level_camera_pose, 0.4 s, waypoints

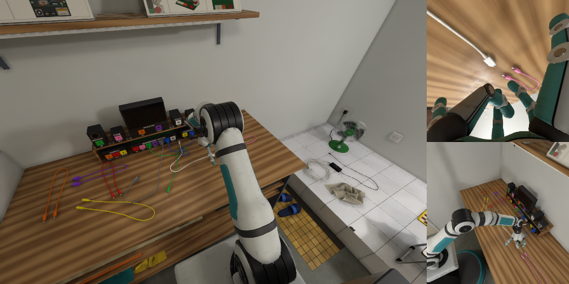R 0 715 715, 40 91 15, 85 -42 32, 41, tips 0 28 100, 109 -35 131, 17 23 147, -17 23 147, -111 -37 129. Base. Camera 783, 0 68 73, 100 0 0
R500679429540591515585458532041t500500500i500500500m500500500r500500500l500500500 B500500500

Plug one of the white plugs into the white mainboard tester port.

R492690426540591512587458525041t500500499i502499498
